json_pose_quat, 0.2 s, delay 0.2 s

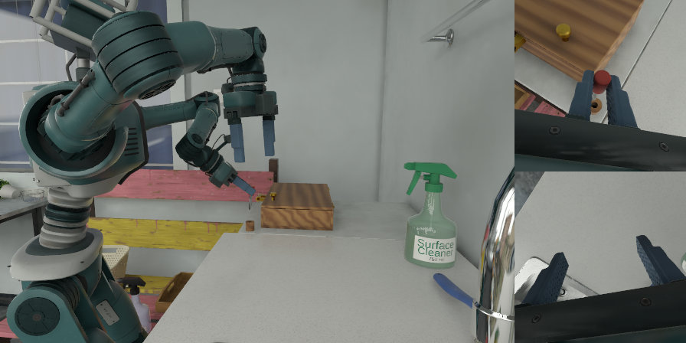R 387 -261 1164, 7 -1 -100, 82 57 5, 80. L 438 16 1030, 79 5 -61, 0 -100 -7, 17. Base. Camera 218 -947 1236, 24 96 -15, 97 -24 0
{"right": {"position": [0.387, -0.261, 1.164], "rotation": [0.035, 0.465, 0.884, 0.012], "gripper": 0.080}, "left": {"position": [0.438, 0.016, 1.030], "rotation": [0.033, -0.898, 0.016, -0.439], "gripper": 0.017}, "base": [0.000, 0.000, 0.000]}

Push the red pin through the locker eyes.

{"left": {"position": [0.441, 0.033, 1.030], "rotation": [0.157, -0.883, 0.209, -0.390], "gripper": 0.000}}
